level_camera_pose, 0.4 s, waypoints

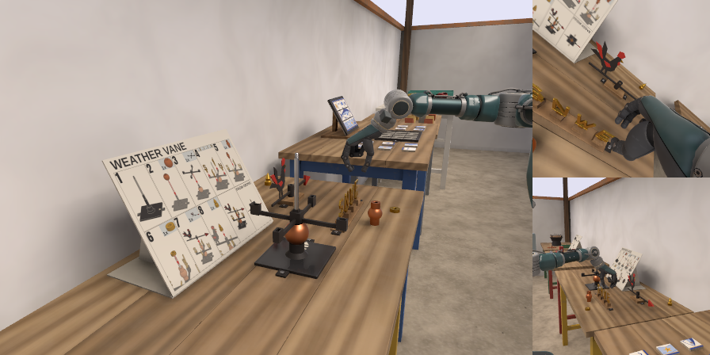R 278 301 1128, 0 100 -1, -91 0 42, 24, tips 15 27 124, 24 67 125, 6 66 125, -10 40 66, -22 40 59. Base. Camera 429, -1 28 96, 100 2 0
R569575532500600499409500542024t500500500i500500500m500500500r500500500l500500500 B500500500

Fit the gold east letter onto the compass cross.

R569590531499600499410499543026t500499500i500501500m500501500l500500499
